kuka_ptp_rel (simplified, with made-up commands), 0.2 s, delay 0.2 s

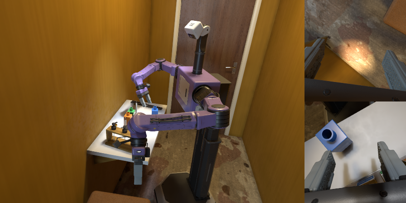R joints 91 75 79 125 84 98 -123, 335 -214 171, -35 32 -88, 65 76 2, 70. L joints 137 74 39 86 42 103 -29, 501 610 256, 6 46 -89, -7 -88 -46, 94. Torso joints 813. Base. Camera 581 1222 879, -18 -89 -43, -98 17 5

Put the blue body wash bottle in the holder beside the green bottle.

R: PTP_REL {A1 0.65, A2 -0.05, A3 -1.29, A4 3.12, A5 -3.44, A6 1.21, A7 -3.76}
L: PTP_REL {A1 -0.22, A2 -0.14, A3 0.05, A4 -0.13, A5 0.15, A6 -0.16, A7 0.11}
